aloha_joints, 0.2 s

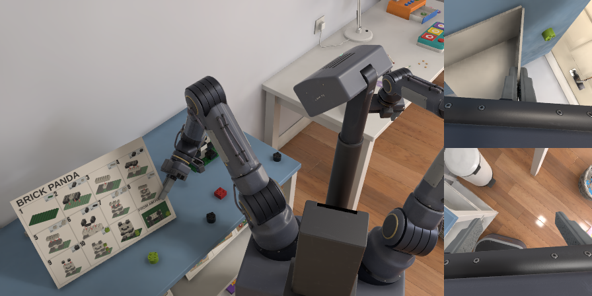R joints -11 21 16 96 -32 53 20, 509 -82 219, 37 13 -92, 33 -95 0, 110. L joints 44 22 -11 113 -62 79 -60, 86 543 86, -84 23 -50, -49 -71 50, 3. Torso joints 412. Base. Camera -766 27 1193, 69 24 -68, 30 -95 -3
[0.759, 0.381, -0.187, 1.973, -1.089, 1.387, -1.049, 0.02, -0.193, 0.373, 0.284, 1.667, -0.563, 0.924, 0.350, 1.00, 0.412, 0.000, 0.000, 0.000]

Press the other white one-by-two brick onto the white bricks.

[0.676, 0.422, -0.143, 1.934, -1.016, 1.471, -1.006, 0.00, -0.193, 0.373, 0.284, 1.667, -0.562, 0.924, 0.349, 1.00, 0.412, 0.000, 0.000, 0.000]
